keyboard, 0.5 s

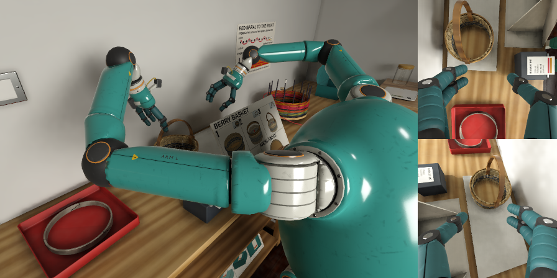R 30 342 904, -60 76 -26, -59 -20 79, 65, tips 0 -42 146, 12 41 147, -12 41 146. L -174 338 696, 24 92 29, 73 3 -69, 65, tips 0 42 146, 12 -40 147, -12 -41 147. Base. Camera 609, 0 50 87, 100 0 0

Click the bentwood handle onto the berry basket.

esc
